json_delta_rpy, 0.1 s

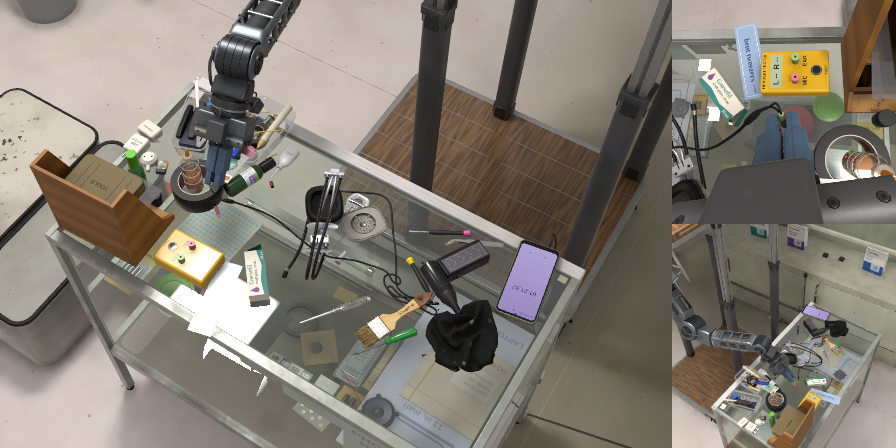R 246 774 142, -13 63 -77, 98 20 0, 7. Camera -490 1466 1495, 31 -45 -84, -84 -54 -2

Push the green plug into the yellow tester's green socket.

{"arm": {"position": {"x": -0.9, "y": 17.4, "z": -4.4}, "rotation": {"roll": 0.6, "pitch": 0.2, "yaw": -3.3}, "grip": 0.00}}
